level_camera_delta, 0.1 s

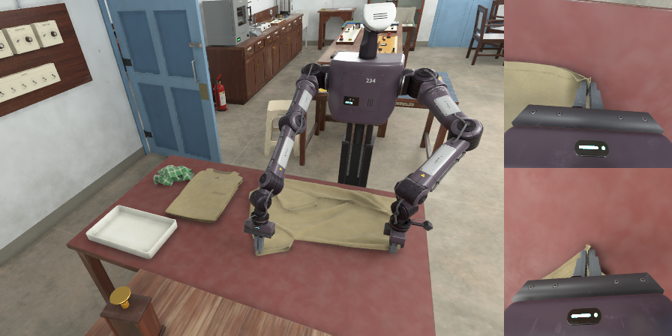R -37 915 803, -9 95 -31, -92 4 40, 4. L 471 918 780, 0 100 2, -39 2 -92, 6. Base. Camera 932, -4 55 83, 100 7 0

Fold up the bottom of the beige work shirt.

R499504502501500500496 L501503502501500500501 B500500500
